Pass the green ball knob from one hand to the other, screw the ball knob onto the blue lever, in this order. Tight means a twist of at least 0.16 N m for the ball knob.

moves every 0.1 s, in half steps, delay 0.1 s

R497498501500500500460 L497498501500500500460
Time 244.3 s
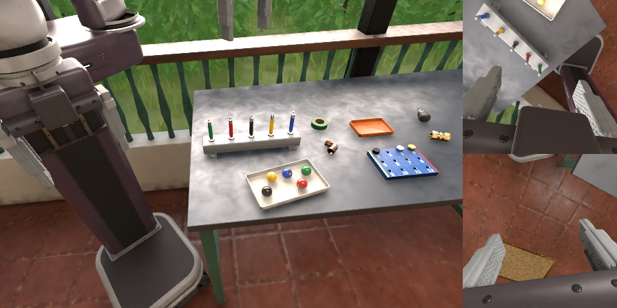C543 R448561312501600500576499565094e405450324 L507544392499600501424500435094e460436395

R493498496500500500460 L506514497500494500460
R489500492500500500460 L522536493500486500460
R483500489500500500484 L540558490500478500488
R483498486 L551574486500472500500
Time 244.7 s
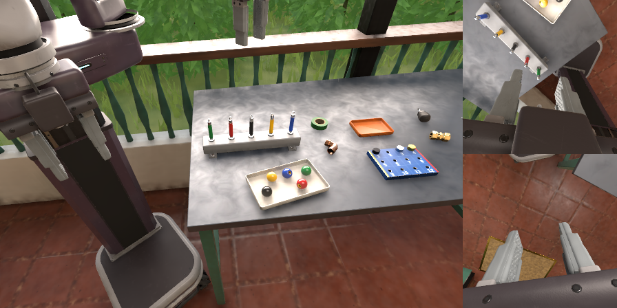C543 R446561311501600500576499565041e404450324 L510549392499600501429500430043e465438395

R481498485 L555580486499468497500
R479500484 L555582486499468497500
R477500483 L555582486499468497500
R476498485 L556582485499466497500
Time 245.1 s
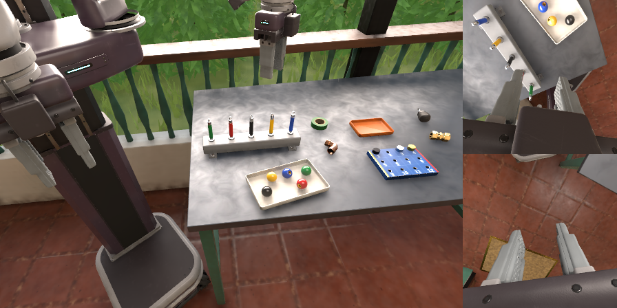C543 R443561308501600500576499565041e402449323 L523568389498600500447499415043e484450392

R476498485 L556582485499466497500
R479498484 L555582486499468497500
R483498486 L555582486500468496500
R483498489 L555580486500468496500
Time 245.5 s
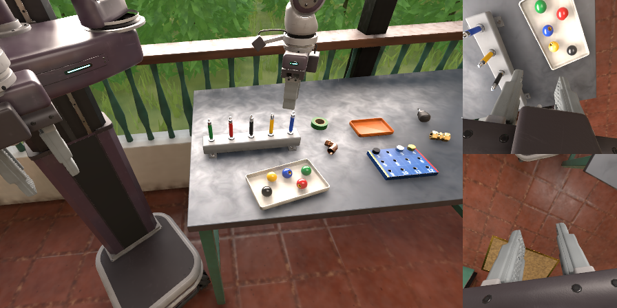C543 R439561304501600500576499565041e400448321 L536586386498600500470500405043e500467389

R482498491 L552574487499470497500
R482498491 L545566488499474497500
R485500490 L537554490499480497500
R487500491 L530542491499484497500
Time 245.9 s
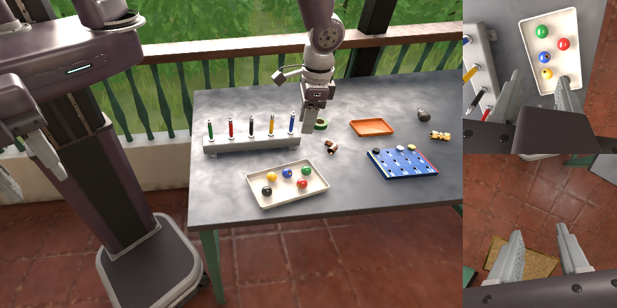C543 R436561302501600500576499565041e398447320 L547602383499600500490500400043e509485387

L519526494499488497500
R494498499
hold
hold
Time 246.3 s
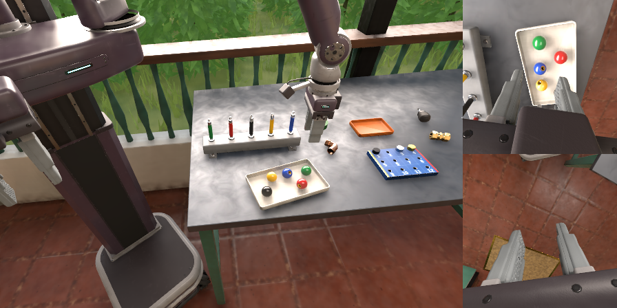C543 R435561301501600500576500565041e397447319 L551607382499600500497500400043e511493387

hold
hold
hold
R495498502 L496496500
hold
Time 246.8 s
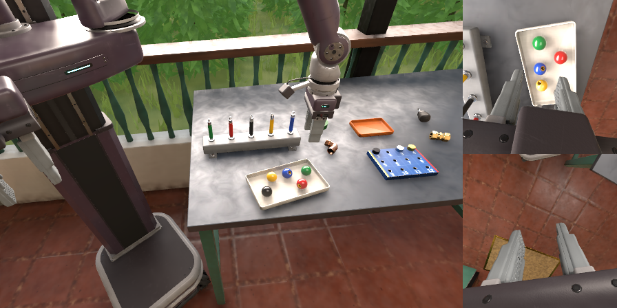C543 R435561301501600500576500565041e397447319 L551607382500600500497500400043e511493387

R496498500
hold
hold
R497500501
R496510500e500510500 L497508501e501510498
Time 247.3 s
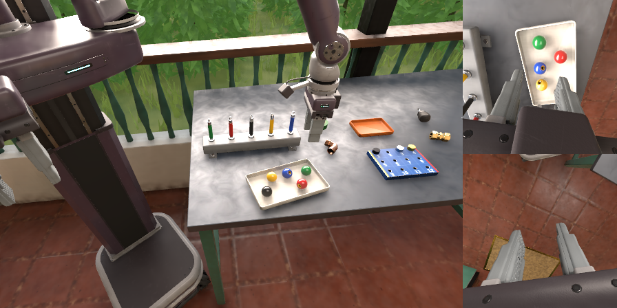C543 R434561301501600500576500565041e397447319 L551607382500600500497500400043e511492387

R496524500e500526500 L497522501e501526498
R497538501e501538498 L497538501e501540498
R497548501e506544497 L498546499e503548499
R497544501e505542496 L498544499e501546498
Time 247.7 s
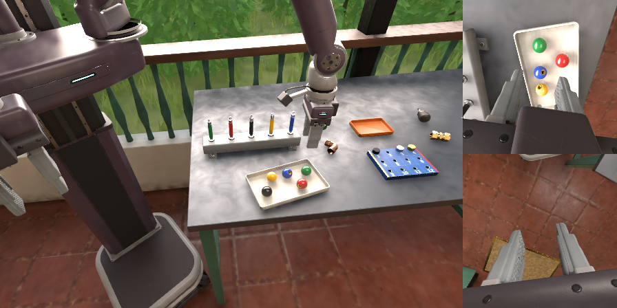C543 R434568301501600500576500565041e397452319 L550614382500600500497500400043e511498387

R498538499e501540498 L497538501e500542500
R497538501e500540500 L497536501e500540500
R496538500e500540500 L496536500e500540500
R496536500e500538500 L496536500e500540500
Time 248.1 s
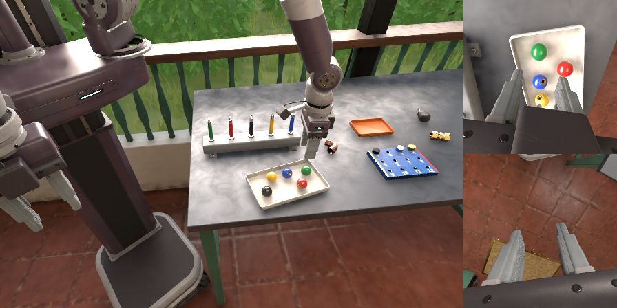C543 R434577301501600500576500565041e398461319 L551623382500600500497500400043e512507387

R497532501e497536501 L497532501e500536500
R498522499e494532503 L500522500e497526501
R498508499
hold
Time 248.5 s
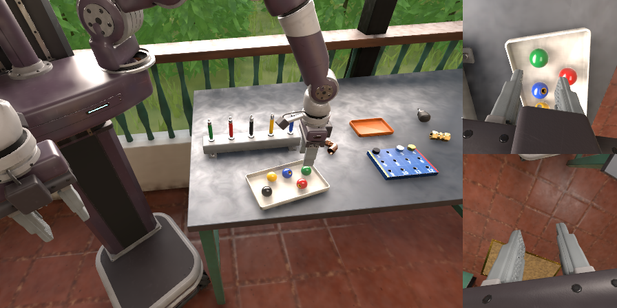C543 R434583301501600500576500565041e397469319 L551630382500600500497500400043e511515387

hold
hold
R497500501 L497498501
L497506501
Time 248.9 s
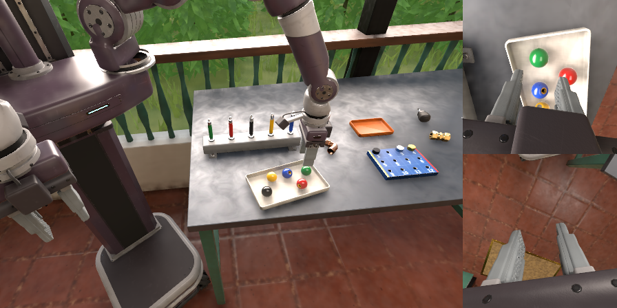C543 R434583301501600500576500565041e397469319 L551630382500600500497500400043e511515387

L501532503
L504554505
L503560506501500498500
L503554504
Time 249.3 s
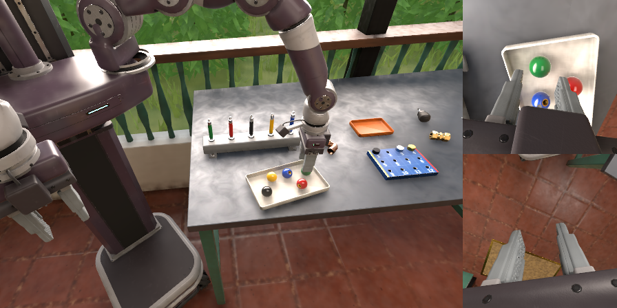C543 R434583301501600500576500565041e397469319 L552638383499600500497500400043e513521387

L499540502
L497524501
L496510500
hold
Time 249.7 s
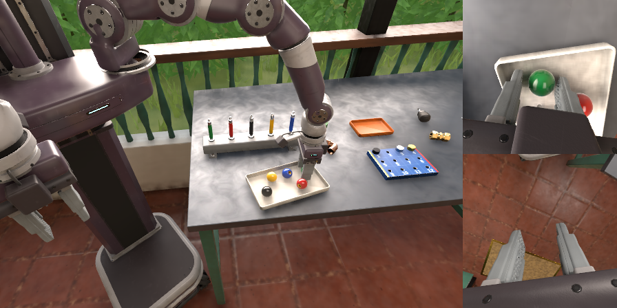C543 R434583301501600500576500565041e397469319 L552646383500600500497500400043e513530387

hold
hold
L497498501500500500477
hold
hold
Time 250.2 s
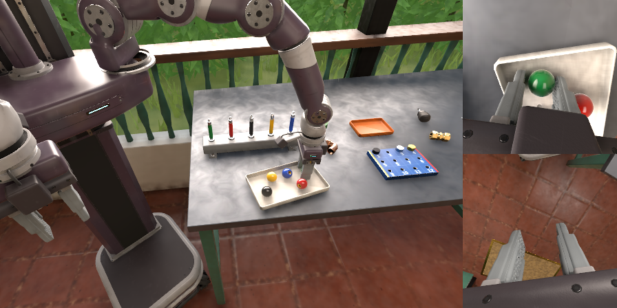C543 R434583301501600500576500565041e397469319 L552646383500600500497500400031e513530387

hold
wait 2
L496468500
L486440497500502500500
L454442489500506500500
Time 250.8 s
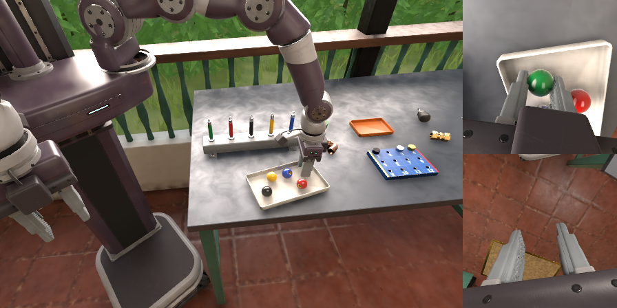C543 R434583301501600500576500565041e397469319 L551642383501600500497500400031e513528387

L422460481500510500500
L403480477499512502500
L398494475501512503500
L395500475501512503500
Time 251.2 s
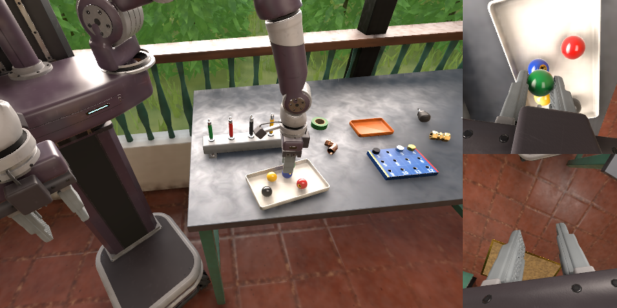C543 R434583301501600500576500565041e397469319 L534635379501600500489500401031e509514383

L393500474499514502500
L393500474500514500500
L395500475500512500500
L395500475502512501500
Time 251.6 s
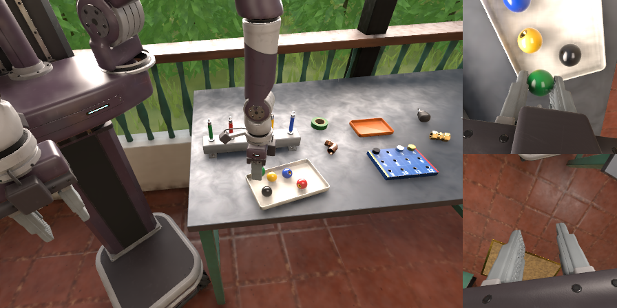C543 R434583301501600500576500565041e397469319 L512636373501600500479500402031e504509376

L398500475499514502500
Re500502500 L404506476499512502500e476512444
L416516480499510502500
L441532487499508502500
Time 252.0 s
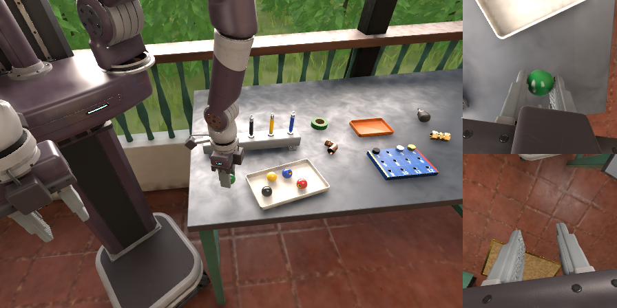C543 R434583301501600500576500565041e397470319 L490637367500600501470501404031e498510364

L467542494
L486538497498502499500
L496528500
L497514501
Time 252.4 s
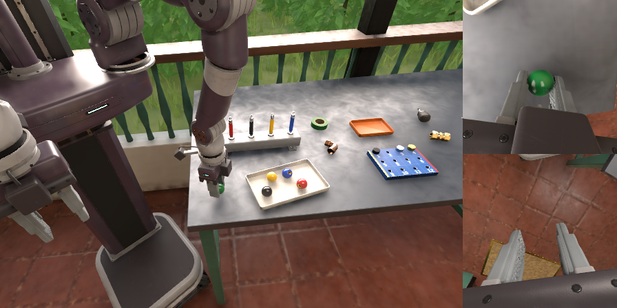C543 R434583301501600500576500565041e397470320 L484645366500600500467500405031e496519357

hold
hold
hold
L497500501
hold
